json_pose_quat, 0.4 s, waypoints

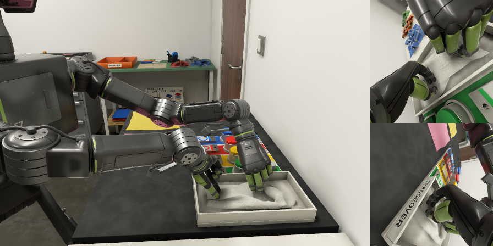R 563 195 34, 49 17 -86, -54 83 -14, 12, tips 15 33 125, 24 60 125, 6 61 125, -10 40 66, -21 39 60. L 649 287 32, 22 25 -94, -53 84 10, 12, tips 15 -33 124, 23 -60 125, 6 -61 126, -10 -40 66, -22 -39 59. Base. Camera 804 -361 494, -48 79 -38, 86 51 -2
{"right": {"position": [0.563, 0.195, 0.034], "rotation": [0.268, -0.289, 0.919, 0.010], "gripper": 0.012, "thumb": [0.015, 0.033, 0.125], "index": [0.024, 0.060, 0.125], "middle": [0.006, 0.061, 0.125], "ring": [-0.010, 0.040, 0.066], "little": [-0.021, 0.039, 0.060]}, "left": {"position": [0.649, 0.287, 0.032], "rotation": [0.144, -0.268, 0.948, 0.092], "gripper": 0.012, "thumb": [0.015, -0.033, 0.124], "index": [0.023, -0.060, 0.125], "middle": [0.006, -0.061, 0.126], "ring": [-0.010, -0.040, 0.066], "little": [-0.022, -0.039, 0.059]}, "base": [0.000, 0.000, 0.000]}

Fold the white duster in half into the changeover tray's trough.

{"right": {"position": [0.563, 0.195, 0.032], "rotation": [0.268, -0.289, 0.919, 0.009], "gripper": 0.013, "thumb": [0.015, 0.034, 0.124], "index": [0.024, 0.063, 0.126]}, "left": {"position": [0.661, 0.296, 0.032], "rotation": [0.166, -0.268, 0.944, 0.099], "gripper": 0.013, "index": [0.024, -0.060, 0.126], "middle": [0.006, -0.060, 0.126], "little": [-0.021, -0.039, 0.060]}}
